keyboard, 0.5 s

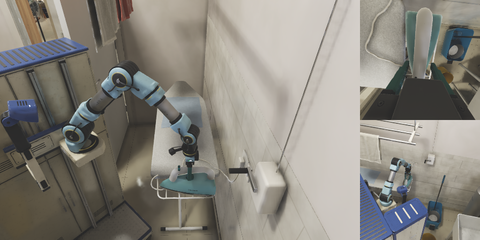R 36 874 762, -1 100 1, 2 1 -100, 58. Camera 1846, 0 59 81, 100 1 0

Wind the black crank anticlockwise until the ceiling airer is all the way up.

> d7 r99 s11 k3 q1 l2
